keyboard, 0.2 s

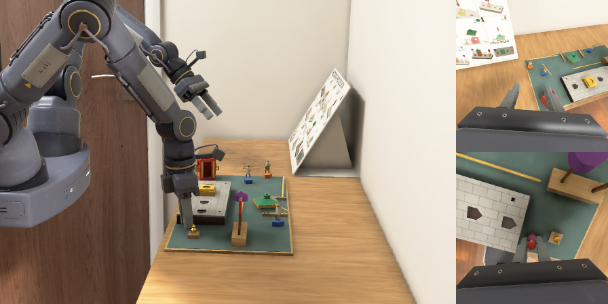R -87 522 1360, 10 99 3, 30 0 -95, 18. L -40 367 1813, 65 71 -28, -40 0 -92, 52. Base. Camera 550, 0 26 97, 100 -1 0

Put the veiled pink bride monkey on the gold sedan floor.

R> r15 x2
